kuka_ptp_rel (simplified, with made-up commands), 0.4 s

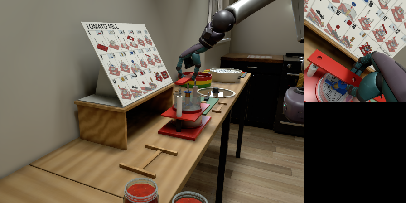R joints 23 22 61 109 -63 42 73, 507 191 213, 0 0 -100, 100 1 0, 25, tips 15 28 124, 24 68 125, 6 68 125, -10 42 56, -22 42 51. Torso joints 707. Base. Camera 195 1102 395, 44 -85 -29, -89 -46 0

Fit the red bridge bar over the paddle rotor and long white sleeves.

PTP_REL {A1 -0.83, A2 0.91, A3 -0.97, A4 0.39, A5 -0.77, A6 -0.77, A7 1.68}
GRIP(10.2)
